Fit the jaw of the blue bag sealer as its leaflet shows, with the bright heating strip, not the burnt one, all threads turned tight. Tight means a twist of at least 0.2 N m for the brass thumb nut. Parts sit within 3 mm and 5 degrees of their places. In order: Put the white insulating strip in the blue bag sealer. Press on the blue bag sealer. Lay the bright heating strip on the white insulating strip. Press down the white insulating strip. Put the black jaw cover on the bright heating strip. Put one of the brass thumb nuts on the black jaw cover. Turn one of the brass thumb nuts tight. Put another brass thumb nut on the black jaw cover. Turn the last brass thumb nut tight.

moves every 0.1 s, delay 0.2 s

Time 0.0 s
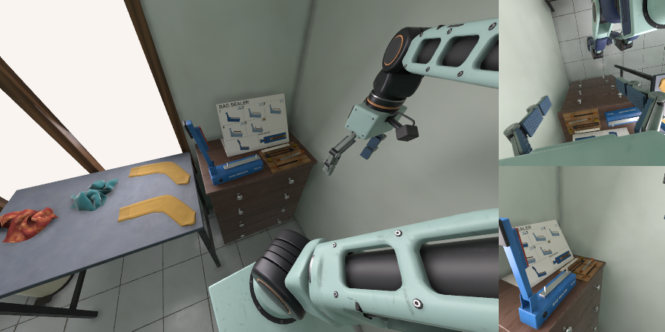C546 R570587337499600500410499457138e551507252

hold
B503497500
B510491500
B519483500
B527476500
B532472500
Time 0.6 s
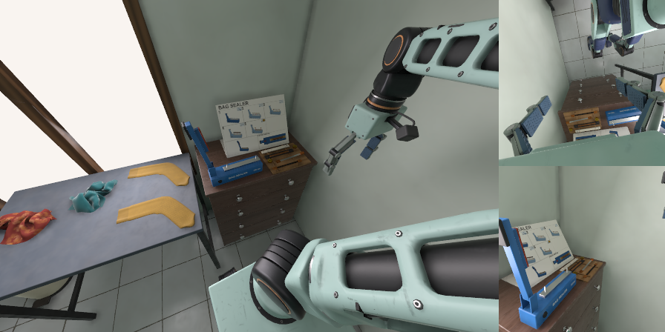C546 R570587337499600500410499457138e551507251

B532472500
B528475500
B522480500
B512489500
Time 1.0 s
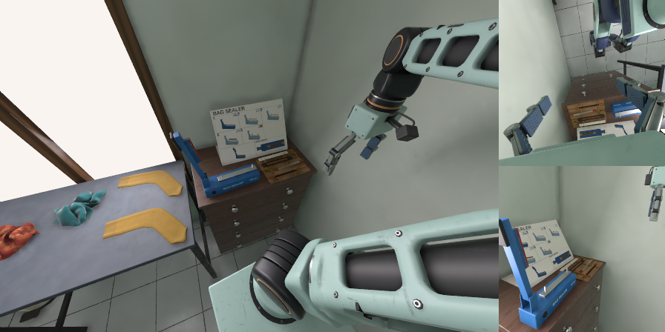C546 R570587337499600499410499457138e551507250

hold
hold
hold
hold
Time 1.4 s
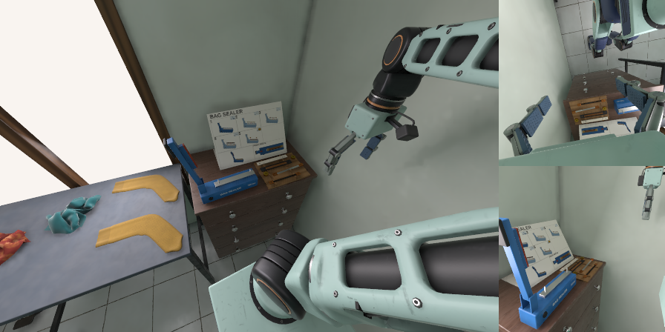C546 R570587337499600499410499457138e551507252

hold
hold
R496505509500496500460
R492510519500491500460
R487515529500487500460
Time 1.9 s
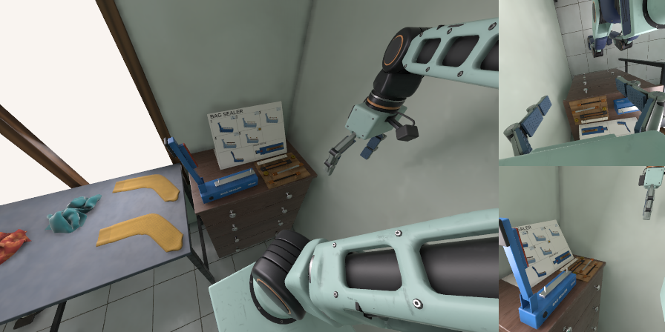C546 R570587337499600500410499457138e551507252

R485519535500484500460e507499534
R484521539501482500460e513503537
R483521540501482500460e519507537
R483521540501482500460e523512537
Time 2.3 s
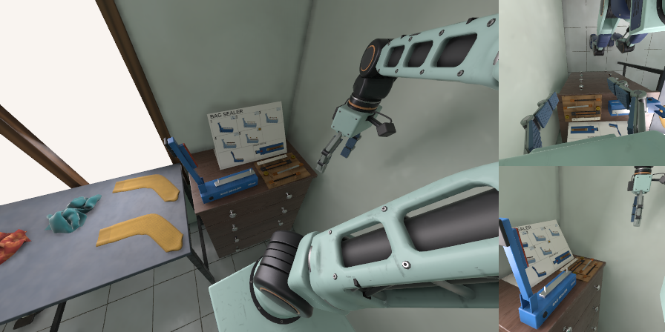C546 R565593348499600499419499441105e553506264

R483521540501481500460e524516538
R483521541502481500500e523519540
R482522541502482500500
R482522540501482500500
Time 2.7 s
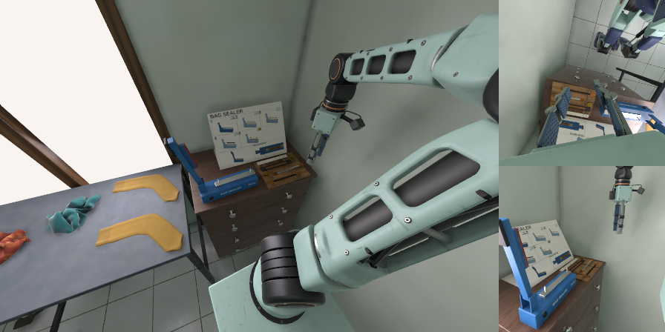C546 R557602365499600498439498421047e562511281

R483521539501481499500
R483522540502481500500
R483522540502482500500
R484521539501482500500
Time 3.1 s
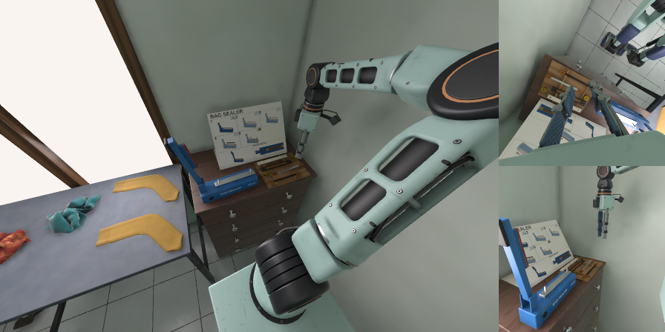C546 R549612382500600498463498407036e569521300

R483521539501482500500
R483522540501482500500
R483523540502482500500
R483524539502481500500
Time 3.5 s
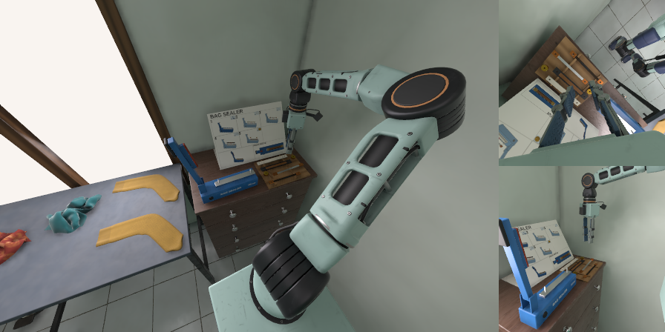C546 R542621400500600498490498401036e570533319

R485526535501482500500
R487531531501482500500
R490534525502484500500
R494529515502488500500
